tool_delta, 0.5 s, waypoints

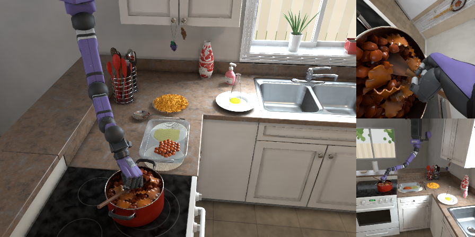R -198 918 856, -20 93 -30, 85 1 -53, 0, tips 18 38 105, 19 56 104, 5 32 95, -9 35 101, -22 41 100. Base. Camera 1032, 0 55 83, 100 0 0

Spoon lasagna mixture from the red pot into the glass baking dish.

R501497499502519503501t503519485i504483487m500500501r499500503l499512506 B500500500
